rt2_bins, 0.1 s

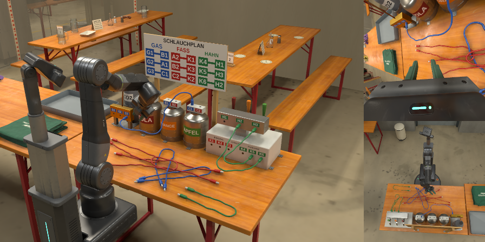R 490 100 250, 30 57 -77, 6 -81 -58, 34. Base. Camera -946 -1060 1099, 76 48 -43, 53 -85 -1

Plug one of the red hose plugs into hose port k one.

0 124 136 122 118 120 150 177 128 128 128
